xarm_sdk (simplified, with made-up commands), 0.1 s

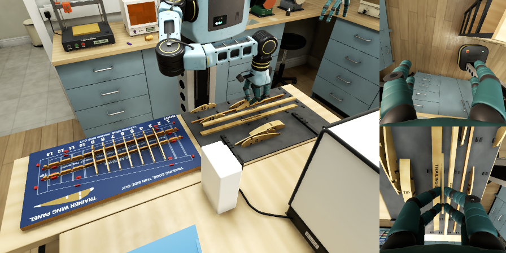R 426 -99 948, 0 1 -100, -99 15 0, 0, tips 19 -7 131, 19 7 131, -19 7 130, -19 -7 130. L 303 507 1110, 0 0 -100, 0 -100 0, 112, tips 19 66 131, 19 -66 131, -19 -66 131, -19 66 131. Base. Camera 931 -715 1482, -64 40 -66, 55 83 -3
right.set_servo_cartesian([425.6, -99.2, 948.4, -179.9, 0.4, -98.4])
right.set_gripper_position(0)
right.move_thumb(18.9, -7.2, 130.7)
right.move_index(18.6, 7.3, 131.2)
right.move_middle(-18.6, 7.1, 130.5)
right.move_ring(-18.6, -7.5, 130.3)
left.set_servo_cartesian([303.3, 507.1, 1110.0, 179.8, 0.1, 0.0])
left.set_gripper_position(850)
left.move_thumb(18.6, 66.1, 131.0)
left.move_index(18.6, -66.2, 131.0)
left.move_middle(-18.6, -66.2, 131.0)
left.move_ring(-18.6, 66.2, 131.0)
base.move(0.0, 0.0, 0.0)

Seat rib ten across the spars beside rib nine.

right.set_servo_cartesian([414.7, -147.5, 948.7, -180.0, 0.3, -90.3])
right.move_thumb(18.9, 4.6, 124.9)
right.move_index(18.6, -12.6, 120.6)
right.move_middle(-18.6, -10.5, 120.7)
right.move_ring(-18.6, 10.2, 120.6)
left.set_servo_cartesian([303.3, 506.4, 1110.4, 180.0, 0.1, 0.0])
base.move(-0.2, -0.2, 0.0)
